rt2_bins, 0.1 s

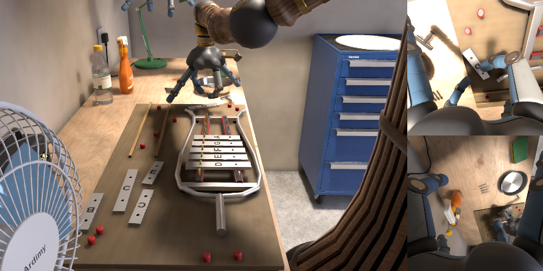R 729 -571 310, 0 0 -100, -54 84 0, 159, tips 0 -89 179, 146 0 158, 0 90 179, -146 0 158. L 543 -287 56, 0 0 -100, -58 81 0, 36, tips 0 28 163, 146 0 158, 0 -28 163, -146 0 157. Base. Camera 534 932 499, 1 -90 -44, -100 -1 0

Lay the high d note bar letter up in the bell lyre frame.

0 128 128 128 128 128 128 70 128 130 128 128 128 128 128 124 128 128 128 128 128 129 123 128 128 128 208 128 128 128 128 128 128 128 128 128 128 128 128 128 128 128
